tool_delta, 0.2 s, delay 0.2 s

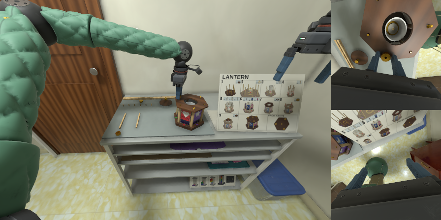R 430 126 349, 0 100 0, 99 0 -16, 110. L 73 288 535, 0 100 0, -32 0 -95, 33. Base. Camera 446, 0 59 81, 100 0 0

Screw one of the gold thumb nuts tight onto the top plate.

R500500500 L500499498500500502496 B500500500
